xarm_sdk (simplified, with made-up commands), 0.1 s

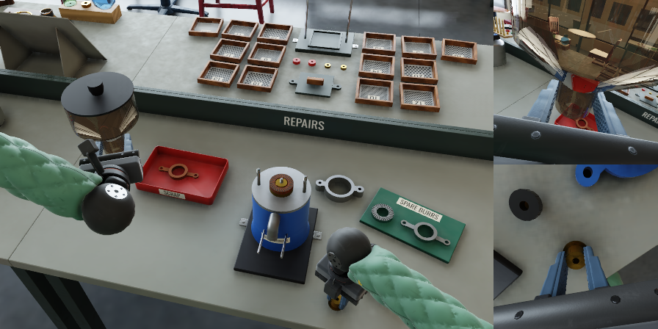R 646 -326 21, 0 0 -100, -44 -90 0, 23. L 668 180 371, 86 48 -16, 49 -87 0, 47. Base. Camera 103 -318 1016, 65 24 -72, 31 -95 -4
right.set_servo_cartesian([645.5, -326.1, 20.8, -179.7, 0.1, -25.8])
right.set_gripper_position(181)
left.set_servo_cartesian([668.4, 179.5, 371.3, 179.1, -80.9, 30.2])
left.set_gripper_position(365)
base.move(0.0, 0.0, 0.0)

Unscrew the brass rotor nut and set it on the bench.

right.set_servo_cartesian([645.3, -325.9, 21.1, -179.7, 0.1, -25.8])
right.set_gripper_position(327)
left.set_servo_cartesian([668.3, 179.4, 371.6, 178.9, -81.0, 30.3])
left.set_gripper_position(289)
